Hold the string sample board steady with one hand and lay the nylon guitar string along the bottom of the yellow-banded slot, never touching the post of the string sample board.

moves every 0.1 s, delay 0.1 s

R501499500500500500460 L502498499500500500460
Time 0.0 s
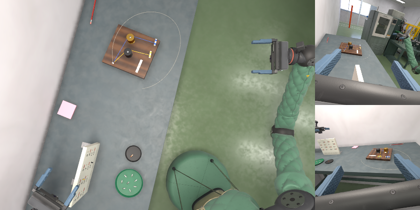C585 R592712318400507502501491600110e670800235 L408698203553507585585497447110e404667035

R496500503500500499460 L509498502501500500460
R488501508500500498460 L519497506503499500460
R479503514500500498460 L529496513504498500460
R473504518499500497460 L536495518505497500460
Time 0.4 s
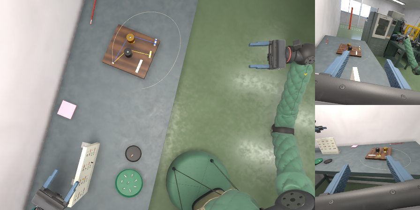C585 R587713321400509501501492600060e669799238 L414697206552504586586498448058e403671036

R468506522499501496470e487490523 L541494524506497500460
R465506524499501495500e485489525 L542493528507497501462
R463506525499501495500e483488526 L540493533506496501500
R464506524500501495500e483487525 L535493534505496501500
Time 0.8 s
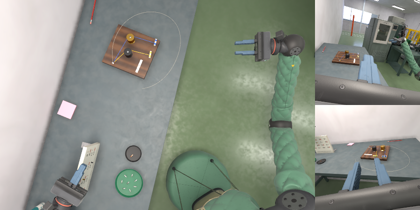C585 R572716331401516502501493600030e664794248 L431695218548497588588503453000e396688044

R468506521500501495500e483489522 L529492532504497501500
R475504517500501496500 L522493528504497501500
R480503513500500497500 L517493524
R482503512499500498500 L514495522502498501500
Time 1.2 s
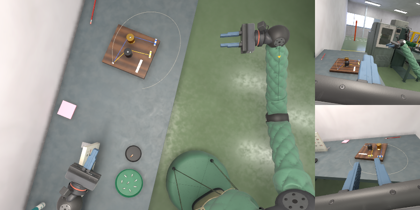C585 R559719340403522501500494600030e658790255 L441693231544493589590506456000e390707058

R482502512499501498500 L513495523502498501500
R482503512500501497500 L512497523502498501500
R483503511 L509497522501498501500
R483504511500500498500e484495510 L509497521501498501500
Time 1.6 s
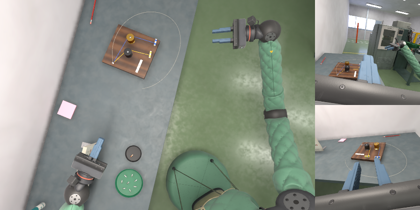C585 R552720344403525502500494600030e654787260 L445692241542491590591508459000e386709070

R483503511499501498500e483494511 L509497522500498501500
R481503513499501497500e483492513 L508498526500497501500
R479504514500500497500e482491514 L508498529500497501500
R477505515500500497500e480491514 L508500531500497501500e492493541
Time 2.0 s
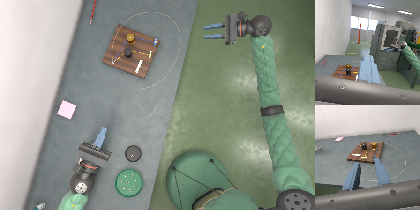C585 R544722350404529502501495600030e648784265 L448691251539491592592510462000e383704083

R472506518500501496500e476489516 L508501538499496501500e492490549
R467508522499501495500e472486518 L508504546497495501500e493486557
R462510525499500495500e468483520 L509506551496495502500e495482562
R463510525499500495500e467483519 L508511551495494502500e498481561
